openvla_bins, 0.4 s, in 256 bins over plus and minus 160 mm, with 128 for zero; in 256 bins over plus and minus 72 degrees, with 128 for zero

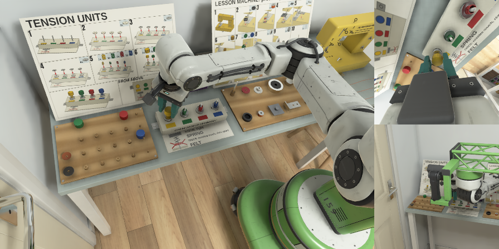R -58 -46 785, -12 54 83, 88 45 -16, 32. Base. Camera 704, 12 -54 -83

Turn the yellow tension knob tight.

128 128 129 139 80 54 87 128 128 128
